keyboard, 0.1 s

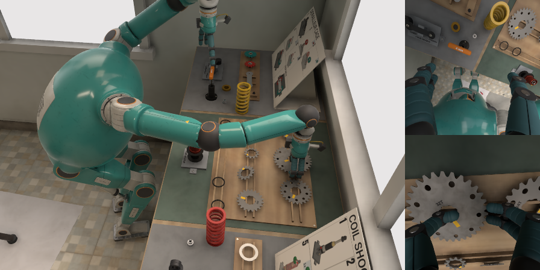R 315 950 808, -1 100 -3, -12 -3 -99, 44, tips 0 -31 130, 12 30 131, -12 30 131. L 19 708 1177, 0 100 0, 22 0 -98, 126, tips 0 75 145, 12 -74 147, -12 -74 147. Base. Camera 958, 0 70 72, 100 0 0

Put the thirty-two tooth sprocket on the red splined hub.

R> x5 thumb 0 8 -1 index 0 3 0 middle 0 4 0
